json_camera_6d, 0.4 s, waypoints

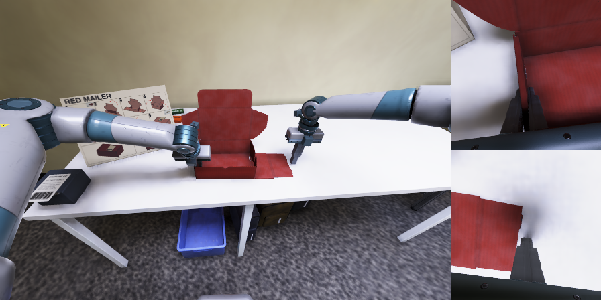R 308 49 738, -2 76 65, 100 1 3, 0. L -120 62 720, -1 36 93, 100 0 1, 9. Base. Head -1 41. Camera 545, 0 -76 -66
{"right": {"position": [0.308, 0.049, 0.738], "rotation": [-0.018, -0.653, 0.757, 1.000, 0.005, 0.028], "gripper": 0.000}, "left": {"position": [-0.120, 0.062, 0.720], "rotation": [-0.008, -0.932, 0.362, 1.000, -0.005, 0.010], "gripper": 0.009}, "base": [0.000, 0.000, 0.000], "head": [-0.022, 0.711]}

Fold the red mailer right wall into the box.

{"right": {"position": [0.303, 0.059, 0.745], "rotation": [-0.009, -0.652, 0.758, 1.000, 0.005, 0.016], "gripper": 0.000}, "left": {"position": [-0.120, 0.063, 0.721], "rotation": [-0.007, -0.932, 0.363, 1.000, -0.003, 0.013], "gripper": 0.000}, "base": [0.000, 0.000, 0.000], "head": [-0.022, 0.711]}
